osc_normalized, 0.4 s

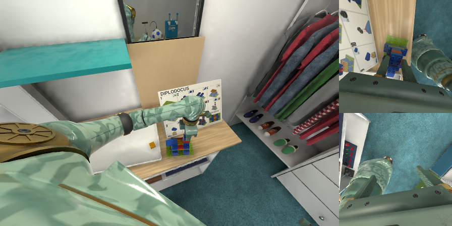R 247 -329 -5, 0 0 -100, 0 -100 0, 110. L 426 124 142, 1 -1 -100, -82 -58 0, 34. Base. Head 31 47. Camera 112 41 646, 58 35 -73, 51 -86 0

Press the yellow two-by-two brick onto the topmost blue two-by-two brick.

[0.000, 0.000, 0.000, 0.000, 0.000, 0.000, -1.00, -0.010, 0.023, 0.029, 0.000, 0.000, 0.007, 0.29, 0.000, 0.000, 0.000, 0.000, 0.000]
